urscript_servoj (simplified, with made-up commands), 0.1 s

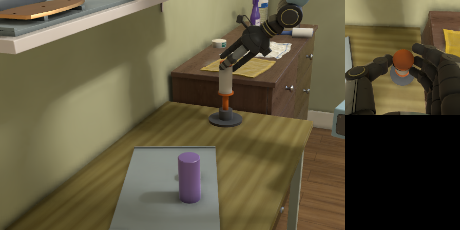R joints 18 15 10 142 -38 -26 109, 642 -9 229, 71 19 -67, 23 -97 -3, 41, tips 0 -32 175, 30 28 177, 0 32 178, -30 27 178. Torso joints 528. Camera -156 1271 675, 59 -71 -39, -78 -63 -4
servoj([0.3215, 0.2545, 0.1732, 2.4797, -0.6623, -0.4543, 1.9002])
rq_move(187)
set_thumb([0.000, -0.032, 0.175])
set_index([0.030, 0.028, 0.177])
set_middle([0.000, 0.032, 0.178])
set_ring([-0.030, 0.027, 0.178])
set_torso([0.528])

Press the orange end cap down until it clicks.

servoj([0.3291, 0.2444, 0.1807, 2.4777, -0.6781, -0.4455, 1.9185])
rq_move(212)
set_thumb([0.000, -0.030, 0.175])
set_middle([0.000, 0.028, 0.178])
set_ring([-0.030, 0.026, 0.177])
